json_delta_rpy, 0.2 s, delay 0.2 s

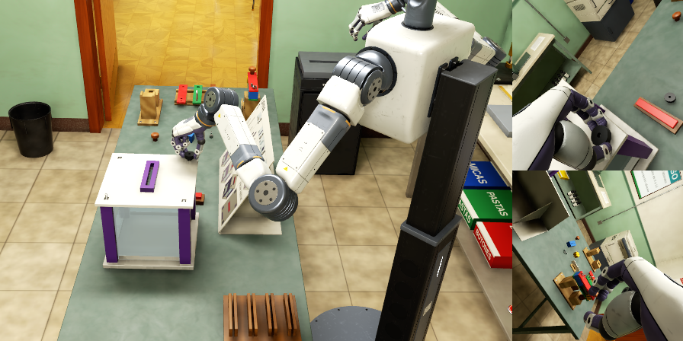R 428 -380 424, 42 -10 -90, 52 84 15, 22, tips 15 28 124, 24 65 125, 6 66 125, -10 41 66, -21 39 59. L 484 382 245, -1 1 -100, -94 -33 1, 21, tips 15 -26 124, 23 -62 125, 6 -63 125, -10 -43 56, -22 -42 51. Base. Camera -585 1365 1134, 54 -64 -54, -75 -66 5

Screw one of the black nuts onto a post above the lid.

{"left": {"position": {"x": -1.5, "y": -1.0, "z": 0.7}, "rotation": {"roll": -0.2, "pitch": -0.1, "yaw": -21.0}, "grip": 0.06}}
